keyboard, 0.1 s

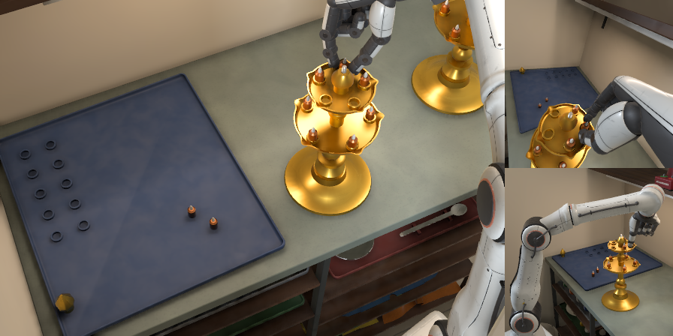R 155 876 834, -16 96 -24, -92 -5 39, 5, tips 20 47 176, 23 83 178, 9 64 89, -15 61 79, -31 59 72. Base. Camera 1182, 0 82 57, 100 1 0

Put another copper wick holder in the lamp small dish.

-
